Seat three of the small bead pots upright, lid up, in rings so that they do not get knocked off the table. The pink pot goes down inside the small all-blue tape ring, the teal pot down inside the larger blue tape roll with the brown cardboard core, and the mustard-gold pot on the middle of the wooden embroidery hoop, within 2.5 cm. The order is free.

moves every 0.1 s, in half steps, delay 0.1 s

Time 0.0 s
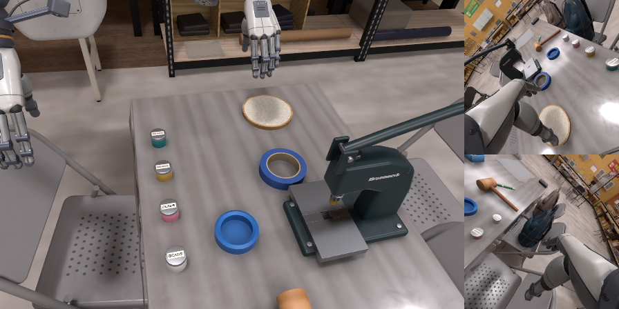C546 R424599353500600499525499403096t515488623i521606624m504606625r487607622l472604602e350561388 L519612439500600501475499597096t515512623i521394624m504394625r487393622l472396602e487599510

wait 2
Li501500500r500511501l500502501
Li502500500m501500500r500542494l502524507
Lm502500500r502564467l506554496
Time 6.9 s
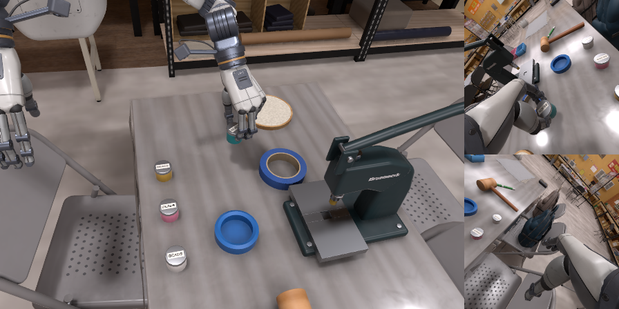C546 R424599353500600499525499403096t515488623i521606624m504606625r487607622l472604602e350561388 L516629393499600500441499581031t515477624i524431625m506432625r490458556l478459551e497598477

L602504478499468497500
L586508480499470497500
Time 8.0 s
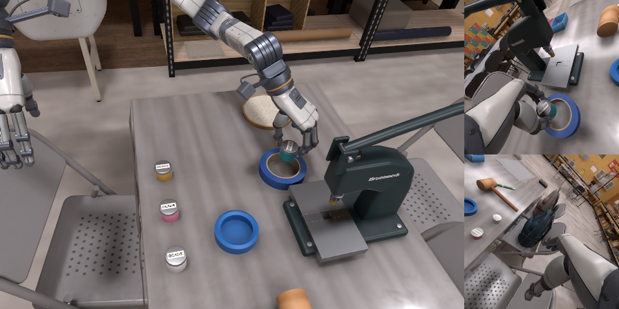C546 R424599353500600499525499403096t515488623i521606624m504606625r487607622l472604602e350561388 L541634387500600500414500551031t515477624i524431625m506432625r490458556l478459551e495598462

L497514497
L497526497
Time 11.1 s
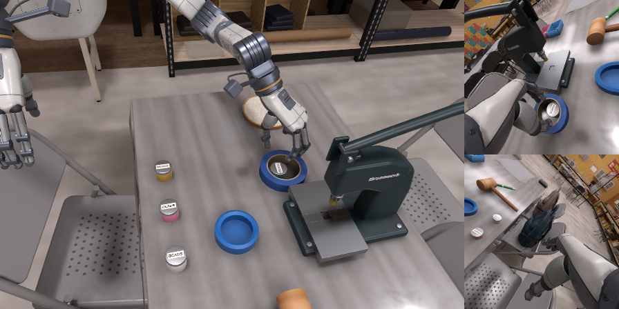C546 R424599353500600499525499403096t515488623i521606624m504606625r487607622l472604602e350561388 L532632382498600495415501552042t515482625i524426625m506424626r490460566l478461559e493600461

L399496448490504505500
L399502448492504506500
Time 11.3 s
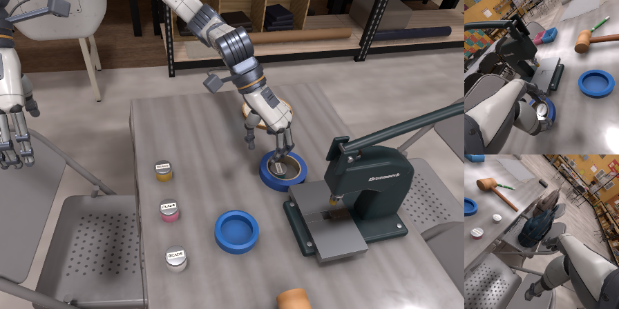C546 R424599353500600499525499403096t515488623i521606624m504606625r487607622l472604602e350561388 L519629376496599490415502553041t515481625i524426625m506425626r490460566l478461559e489604457

L401502449490502505500e471518467
L400502451490502505500
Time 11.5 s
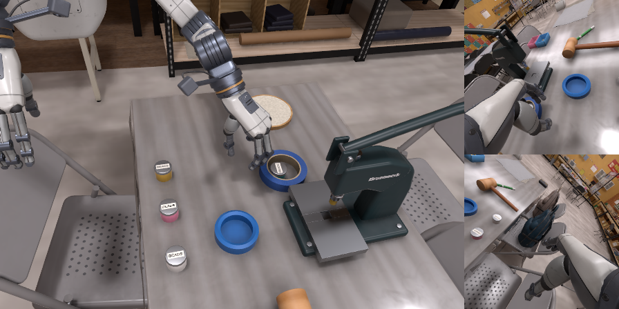C546 R424599353500600499525499403096t515488623i521606624m504606625r487607622l472604602e350561388 L511629371495599488416502554041t515481625i524426625m506425626r490460566l478461559e487605455

L402504452490504505500
L406506453491504503500
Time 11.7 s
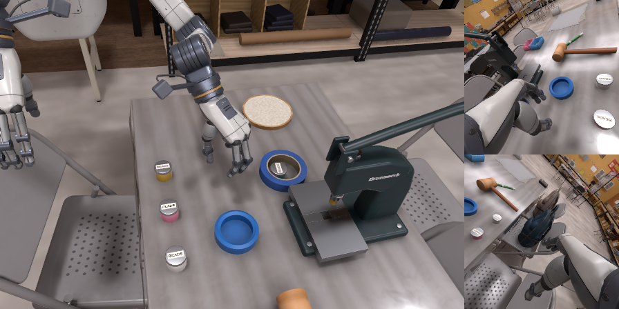C546 R424599353500600499525499403096t515488623i521606624m504606625r487607622l472604602e350561388 L500629366493598484416503554041t515481625i524426625m506425626r490460566l478461559e483607452

L419514459492502504500
L436522469492502506500
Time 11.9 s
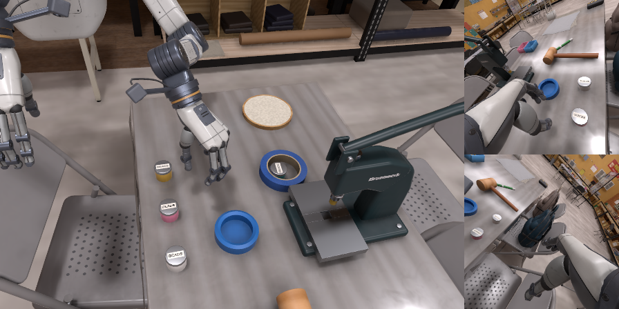C546 R424599353500600499525499403096t515488623i521606624m504606625r487607622l472604602e350561388 L489630361491598480417504555041t515481625i524426625m506425626r490460566l478461559e479609448

L458528480490504505500
L483528493492502504500
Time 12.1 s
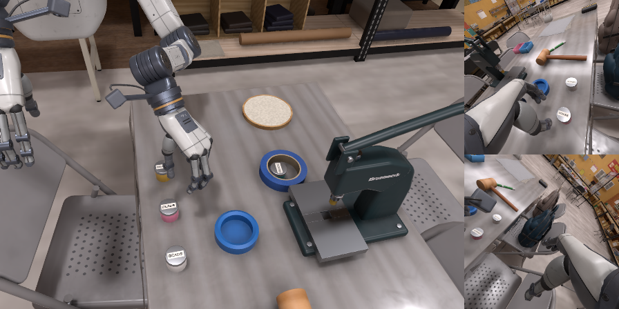C546 R424599353500600499525499403096t515488623i521606624m504606625r487607622l472604602e350561388 L482632357489597477417504556041t515481625i524426625m506425626r490460566l478461559e475611446

L496518499495502503500
hold
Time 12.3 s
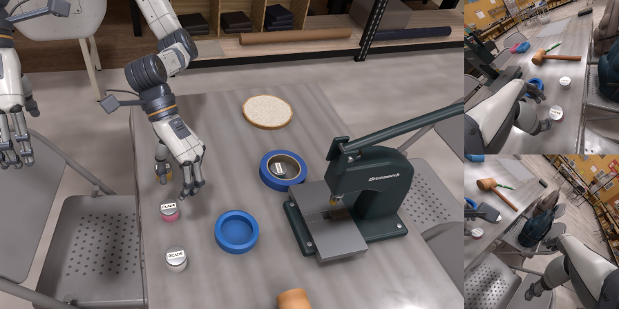C546 R424599353500600499525499403096t515488623i521606624m504606625r487607622l472604602e350561388 L480635356488596475418504556041t515481625i524426625m506425626r490460566l478461559e474612447

hold
hold
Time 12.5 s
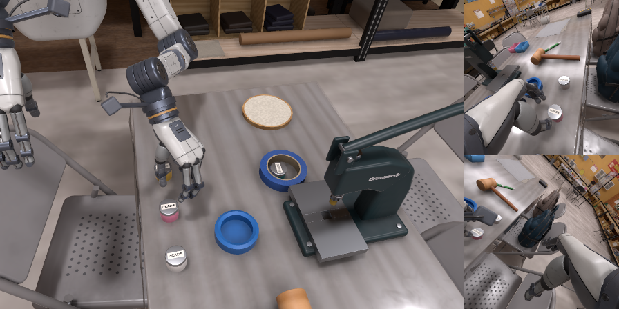C546 R424599353500600499525499403096t515488623i521606624m504606625r487607622l472604602e350561388 L479636356487596474418504557041t515481625i524426625m506425626r490460566l478461559e473613448

hold
L497510495t500506500i500494500m500495500
L493524489
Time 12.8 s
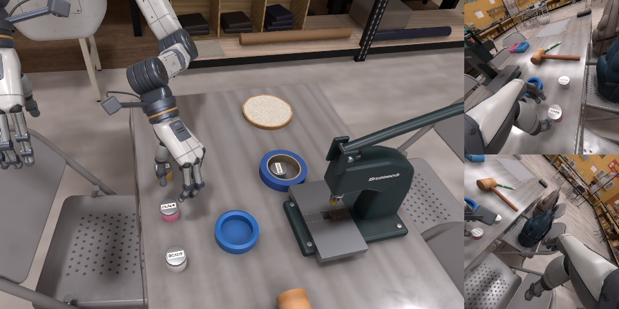C546 R424599353500600499525499403096t515488623i521606624m504606625r487607622l472604602e350561388 L479636356487596474418504557041t515481625i524426625m506425626r490460566l478461559e474613448

L490540486
L490548486498500499500
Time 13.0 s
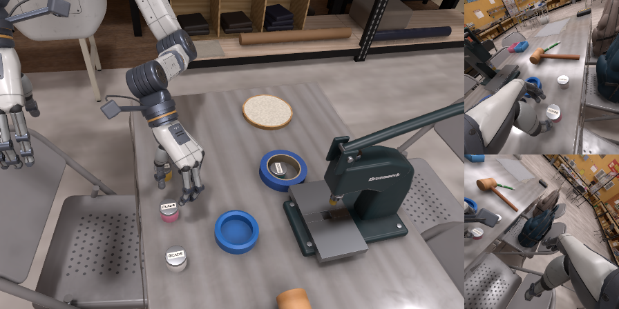C546 R424599353500600499525499403096t515488623i521606624m504606625r487607622l472604602e350561388 L479638355487596474418505557049t515485625i524421625m506421626r490460566l478461559e473613447

L493542489
L494528492
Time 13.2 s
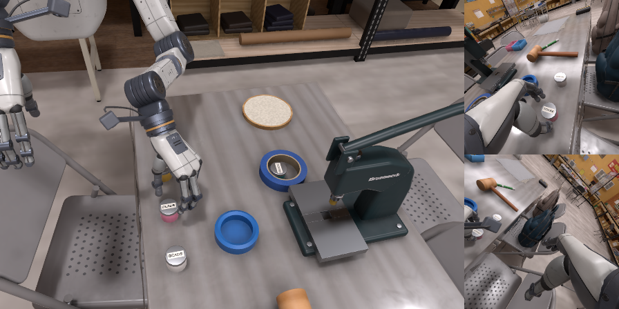C546 R424599353500600499525499403096t515488623i521606624m504606625r487607622l472604602e350561388 L478643353487596473418505557052t515487625i524420625m506420626r490460566l478461559e471614447

hold
L500504500
